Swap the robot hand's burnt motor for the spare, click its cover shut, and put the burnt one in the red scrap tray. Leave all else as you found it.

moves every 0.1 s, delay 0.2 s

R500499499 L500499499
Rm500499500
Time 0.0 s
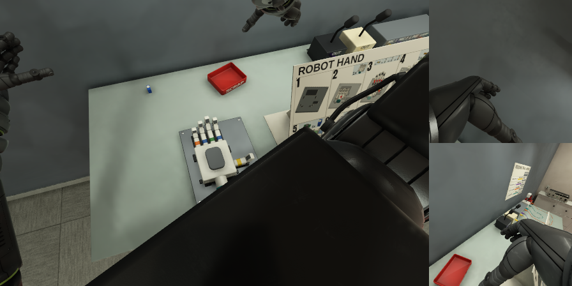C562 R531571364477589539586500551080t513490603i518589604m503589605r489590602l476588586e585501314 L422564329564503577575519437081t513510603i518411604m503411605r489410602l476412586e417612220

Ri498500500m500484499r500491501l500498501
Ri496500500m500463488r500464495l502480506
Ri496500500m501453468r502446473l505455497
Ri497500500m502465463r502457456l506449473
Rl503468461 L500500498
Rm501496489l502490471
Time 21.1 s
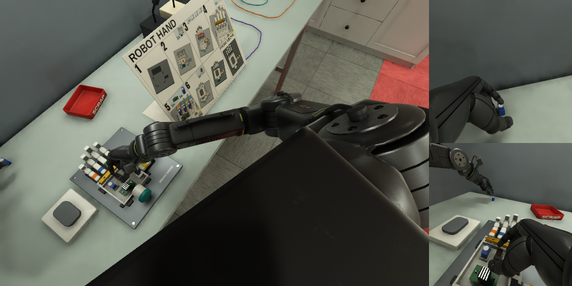C562 R436640300467582453417498555016t513520604i513560606m505536562r492534556l482533550e545603324 L348641311523582553590502457015t513480604i513441605m505464562r492466556l482467550e400598215

hold
hold
R498504503500501501500 L493507504500502500500
R495509505 L485515508500504500500
R495511506 L482519509500505500500
R496511505500501500500 L484519508500504500500
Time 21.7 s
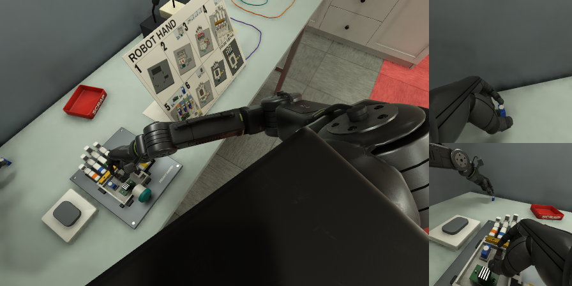C562 R436641300467582454417498555016t513520604i513560606m505536562r492534556l482533550e544603324 L346642313523582552590502456015t513480604i513441605m505464562r492466556l482467550e400597219

R499510502 L490516505
R500509500 L496513502
L499508500
Ri500500499
hold
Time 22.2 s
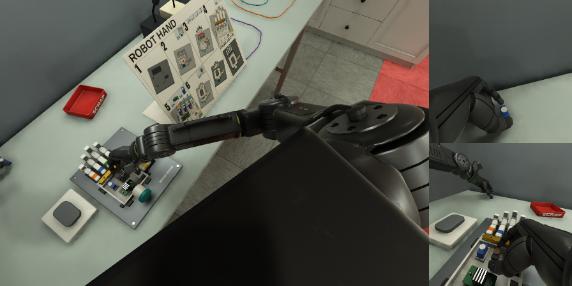C562 R435645302466582454417498556015t513520604i513559606m505536562r492534556l482533550e543604322 L341649315526582552588502452015t513480604i513441605m505464562r492466556l482467550e400594229

Ri499501500
hold
Rt500502500i499501501 Lt500497500i500502500
Rt500504500i500497500 Lt500495500i500504500
Rt500504500 Lt500498500i500501500
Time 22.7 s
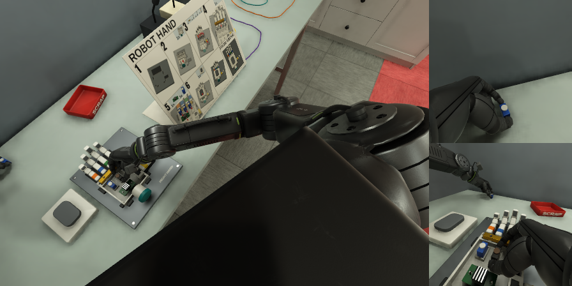C562 R434646302466582454417497556014t513520604i513557605m505536562r492534556l482533550e543604322 L341650315526582551588502452015t513480604i513441605m505464562r492466556l482467550e400594230

Lt500494499i500505499m500500499r500500499l501500499
Rt501506498i501493498m500500498r500500498l500501498 Lt501490497i501510497m500500497r500500497l501500498
Rt501508498i501491498m500500497l501500498 Lt501488497i502512497
R501499499t501510497i501490497r500500497l501500498 L502496499m500500497l501500498
R501494499t500509498m500500497l501500498 L501483499m500500497r500500498l500500498
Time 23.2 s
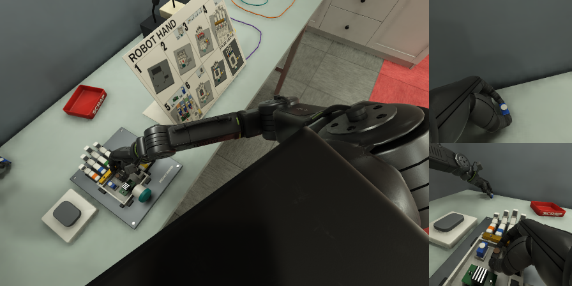C562 R434646302466582454417497556010t513523604i513556605m505536562r492534555l482533549e543604322 L341650315526582551588502452009t513476604i513444605m505464561r492466555l482467549e400594230

R502486499r500500498 L503467499r500500498
R502472500m500500497r500500498l500500498 L509452498500501500500m500500497r500500498l500500498
R504460501t501509498i501491498r500500498l500500498 L520445496e488495463
R515453505500503500500 L538454494m500500497r500500498l500499498
R530454511500506499500t501510498m500500498r500500498l500501498 L555469491500501500500
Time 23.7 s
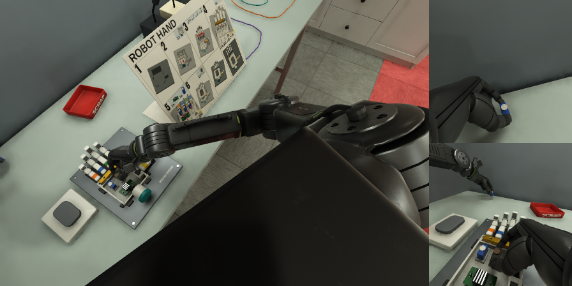C562 R435643302466582454417498556009t512524604i513555605m505537557r492533552l482533546e543604323 L341642315526582551588502452009t513476604i514445605m505463557r492466551l482467547e399594225

R547464518500509499500t501511497i501489497m500500498r500500498e543481512 L568484490
R559475523500512498500i502488497m500500498r500501498e556479509 L574492489501502500500m500499499r500499498l500499498
R566484525500513498500m500501498l500501499 L577496489
R567489525500513497500t501511497 L577498489
R559491522501511498500 L576499489500502499500
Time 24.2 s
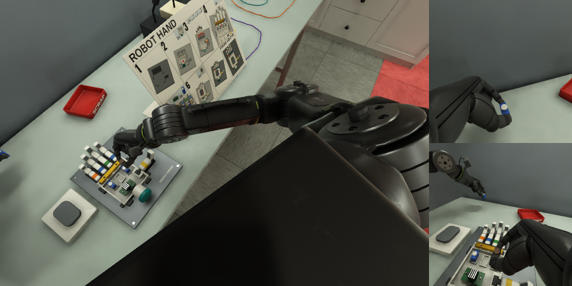C562 R446627307463582457422498563009t512524604i513555605m505537554r492534549l482534544e554598328 L360630312525582551587503452009t513476604i514445605m505463554r492466549l482466544e399597208

R547493518501509498500r500501499 L576500489500502499500t502489497m500500499r499499499
R531496511 L575500489500502499500
R517498505500503499500 L575500489500502499500
R507499502 L575500489
L575500489500502499500
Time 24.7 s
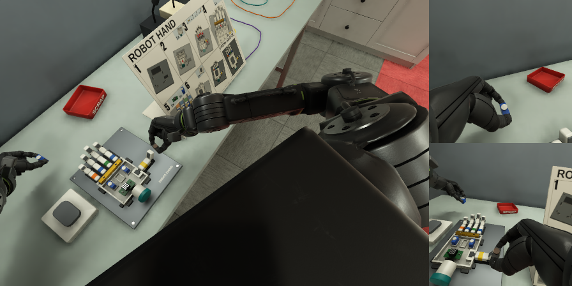C562 R466624315459584463432499574009t512524604i513554605m505538553r492535547l482535543e575589327 L389630308526582551587503450009t513476604i514445605m505462553r491465547l482465543e406604199

L575500489e531520494
L574501489e533520495
L569511489500502500500
L560523491
L542532493
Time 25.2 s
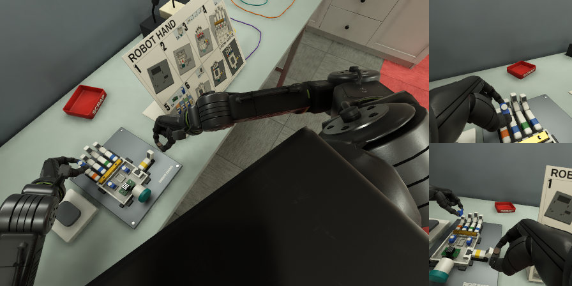C562 R468624316459584464433500574009t512524604i513554605m505538553r492535547l482535543e577588327 L417630304528582550586503448009t513476604i514445605m505462552r491465547l482465543e418612195

L524536496
L510527497
L503516498
Rt502512497r499501499
hold
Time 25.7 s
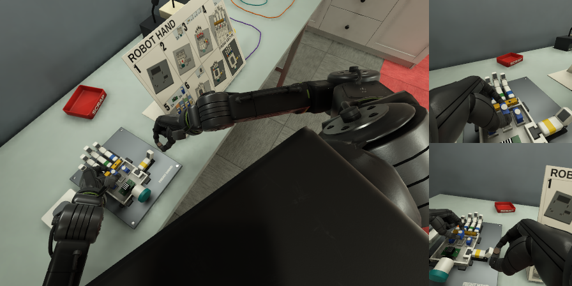C562 R468624316459584464433500574009t512524604i513554605m505538553r492535547l482535543e576588327 L433642301528582550585503447009t513476604i514445605m505462552r491465547l482465543e430618192

hold
hold
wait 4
L500500498
L500502497501501500500
L500504497501502500500
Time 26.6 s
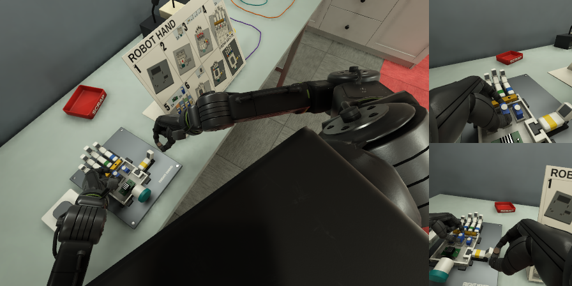C562 R468624316459584464433500574009t513524604i513555605m505538553r491536547l482535543e576588327 L433643301528582550585503447009t513476604i514445605m505462552r491465547l482465543e430618192

L500505497
L500507498
L500507499
L500507499
L500505499
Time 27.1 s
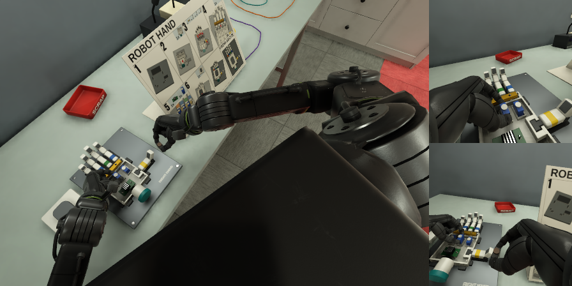C562 R468624316459584464433500574009t513524604i513555605m505538553r491536547l482535543e576588327 L433644301529582550584503446009t513476604i514445605m505462552r491465547l482465543e429617191

L501503499
hold
hold
L500500499
hold
hold
